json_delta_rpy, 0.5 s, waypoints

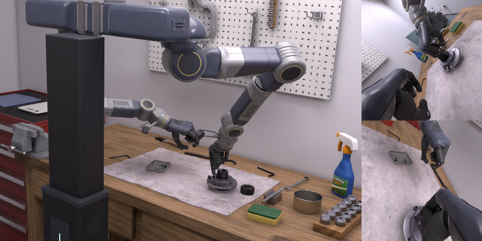R 425 -120 69, 0 0 -100, 66 75 0, 0, tips 21 44 80, 17 50 125, 6 43 74, -10 40 66, -22 39 60. L 502 38 101, 40 -32 -86, -15 90 -40, 9, tips 18 -30 106, 18 -64 108, 6 -44 74, -10 -40 66, -21 -39 60. Base. Camera -932 -956 677, 78 57 -26, 60 -80 4

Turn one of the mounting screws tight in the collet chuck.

{"right": {"position": {"x": 4.1, "y": 1.2, "z": 0.1}, "rotation": {"roll": 0.1, "pitch": 0.1, "yaw": 66.9}, "thumb": {"thumb_x": 0.0, "thumb_y": 0.1, "thumb_z": -0.4}, "index": {"index_x": 0.5, "index_y": -2.1, "index_z": -0.2}, "middle": {"middle_x": 0.0, "middle_y": 0.0, "middle_z": -0.1}, "ring": {"ring_x": 0.0, "ring_y": -0.4, "ring_z": 0.5}, "little": {"little_x": 0.1, "little_y": -0.3, "little_z": 0.5}}, "left": {"position": {"x": 0.1, "y": 0.2, "z": -0.2}, "thumb": {"thumb_x": 0.2, "thumb_y": -0.7, "thumb_z": 0.0}, "index": {"index_x": 0.0, "index_y": 0.2, "index_z": -0.1}, "middle": {"middle_x": -0.1, "middle_y": 0.7, "middle_z": -0.6}, "ring": {"ring_x": -0.1, "ring_y": -0.2, "ring_z": -0.9}, "little": {"little_x": 0.3, "little_y": 0.1, "little_z": 0.1}}, "base": {"forward": 0.0, "left": -0.1, "turn_left": 0.0}}
